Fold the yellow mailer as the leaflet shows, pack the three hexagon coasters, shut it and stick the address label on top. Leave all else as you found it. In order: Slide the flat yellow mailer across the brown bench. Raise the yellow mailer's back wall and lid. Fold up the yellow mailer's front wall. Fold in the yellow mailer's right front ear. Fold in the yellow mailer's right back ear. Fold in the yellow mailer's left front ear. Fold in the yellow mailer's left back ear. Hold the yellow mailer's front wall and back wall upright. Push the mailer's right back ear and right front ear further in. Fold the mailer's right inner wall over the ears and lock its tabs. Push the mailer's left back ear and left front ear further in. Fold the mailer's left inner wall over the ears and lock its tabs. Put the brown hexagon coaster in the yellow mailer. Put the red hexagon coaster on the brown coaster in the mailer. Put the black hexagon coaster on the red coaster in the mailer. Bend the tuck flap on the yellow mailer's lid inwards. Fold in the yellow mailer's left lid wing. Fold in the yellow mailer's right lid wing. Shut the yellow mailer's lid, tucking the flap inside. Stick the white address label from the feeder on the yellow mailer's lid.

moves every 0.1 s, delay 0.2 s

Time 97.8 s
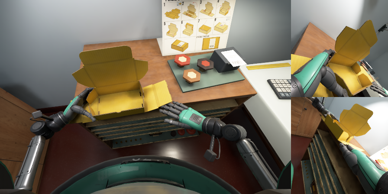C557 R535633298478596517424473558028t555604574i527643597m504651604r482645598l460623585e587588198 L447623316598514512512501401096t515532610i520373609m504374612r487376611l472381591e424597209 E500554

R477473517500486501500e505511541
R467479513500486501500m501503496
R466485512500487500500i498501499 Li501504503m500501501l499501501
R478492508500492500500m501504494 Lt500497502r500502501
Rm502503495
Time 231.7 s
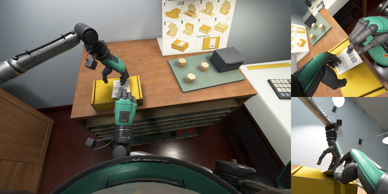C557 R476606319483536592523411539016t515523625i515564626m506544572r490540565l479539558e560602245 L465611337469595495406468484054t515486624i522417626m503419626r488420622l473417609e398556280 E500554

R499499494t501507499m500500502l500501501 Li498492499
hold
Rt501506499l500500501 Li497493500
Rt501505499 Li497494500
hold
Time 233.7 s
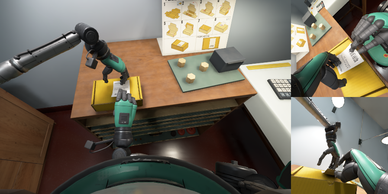C557 R475605318482536592523411540010t515529625i515564626m507544574r490540566l478539560e560602244 L465611338469595494406468485052t515486624i521420625m504420625r488420622l473417609e398556281 E500554

hold
hold
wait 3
R499501503 Li498496500m499500500
hold
hold
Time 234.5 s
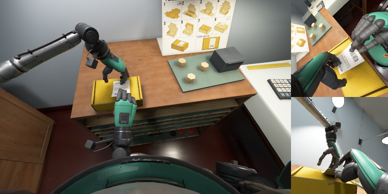C557 R475606318482536592523411540010t515529625i515564626m507544574r490540566l478539560e560602245 L465611339469595495407468485051t515486624i521421625m504420625r488420622l473417609e398556281 E500554

Lm500499501
hold
R499501501
R499501499
R500502497 Li499495501
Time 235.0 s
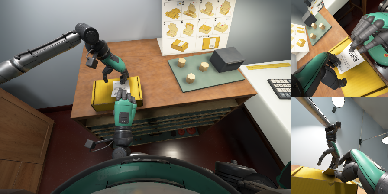C557 R475606319482536592523411540010t515529625i515564626m507544574r490540566l478539560e560602245 L465611339468595495407468484051t515486624i521421625m504420625r488420622l473417609e398556281 E500554

R500502496
R501502496
R501501496 Lm500498501
R501501496
R500501495
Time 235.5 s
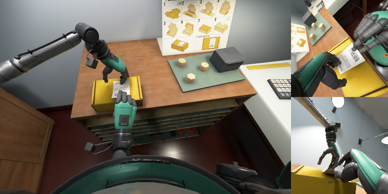C557 R476606316482536591523411540010t515529625i515564626m507544574r490540566l478539560e561603243 L465611339468595495407468484051t515486624i521421625m504420625r488420622l473417609e398556281 E500554

R500501495
R500500497 Li499494500m501498500
hold
hold
R500499496500501500500e500499501 L497503499499501503500i499494501
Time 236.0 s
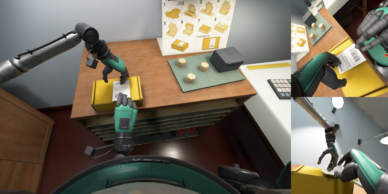C557 R476606314482536592523411540010t515529625i515564626m507544574r490540566l478539560e561603242 L465611339468595495407468484051t515486624i521420625m504420625r488420622l473417609e398556281 E500554

R500497490500502500500 L497498497m500498501
R501495483 L499494495500501502500
R505494480499500499500 L501490491i501497500m499501500
R521489485498500496500 L505488482i501502499
R536485494497499493500 L508490472i501504499
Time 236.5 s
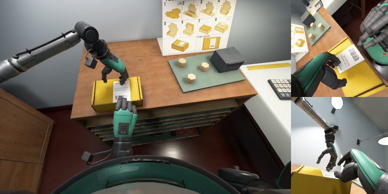C557 R477605308484537592524411540010t515529625i515564626m507544574r490540566l478539560e562603240 L465610337467594495407466486055t515486624i520415626m504418626r488420622l473417609e398556280 E500554

R544483504497499491500 L513496466i500504499e491497492
R544483510497498491500 L516502465e494499494
R539485513498498492500 L514508474499500500500
R534487514499499493500 L509512484
R527489514499499494500 L504512493
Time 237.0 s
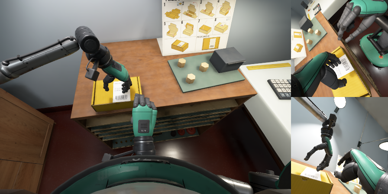C557 R495598308487544589511411545010t515529625i515564626m507544574r490540566l478539560e581599238 L470607322466594495407466486052t515486624i521419625m504419626r488420622l473417609e394554277 E500554

R521492512499499496500 L500509498
R512495507500500498500 L491505499
L482502499
L475502500i501500501
L477502502
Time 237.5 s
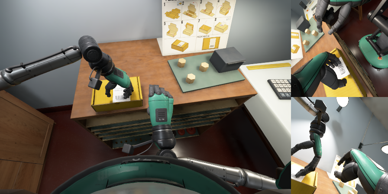C557 R506593313489546588503411546010t515529625i515564626m507544574r490540566l478539560e594592239 L470611319467594495407466486052t515486624i520420625m504419626r488420622l473417609e393556276 E500554

L492502508
L508502515
L518502519i499500500
L518501519i499498500
L503500516i499497500
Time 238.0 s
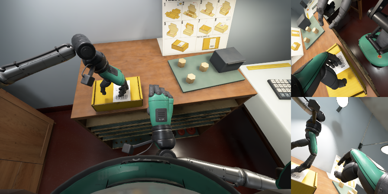C557 R506593313489545588503411546010t515529625i515564626m507544574r490540566l478539560e594592239 L467611323467594494407466486051t515486624i522422625m504419626r488420622l473417609e392555274 E500554

L486500512
L475500510m500499500
L476501510
L491501513
L509501516
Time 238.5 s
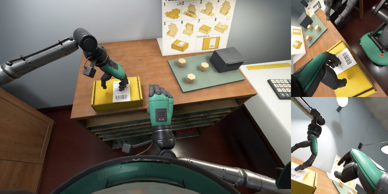C557 R506593313489545588503411546010t515529625i515564626m507544574r490540566l478539560e594592239 L463611330467594495407466486052t515486624i521420625m504420625r488420622l473417609e395556277 E500554

L519501517
L519500515
L511497510i500497500
L504494504i501496500
L500490501
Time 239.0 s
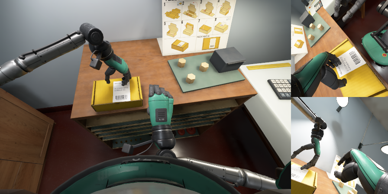C557 R506593313489546588503411546010t515529625i515564626m507544574r490540566l478539560e594592239 L468611337466594494407466486050t515486624i521422625m504421625r488420622l473417609e400557282 E500554

L500488500i500501500
L500492500
hold
hold
hold
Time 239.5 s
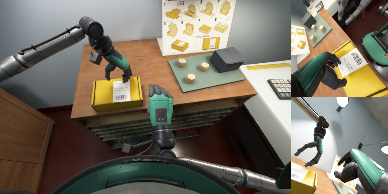C557 R506593313489546588503411546010t515529625i515564626m507544574r490540566l478539560e594592239 L469607338466594495407466486052t515486624i521420625m504420625r488420622l473417609e401555283 E500554

hold
hold
R501500498
L500499500
hold
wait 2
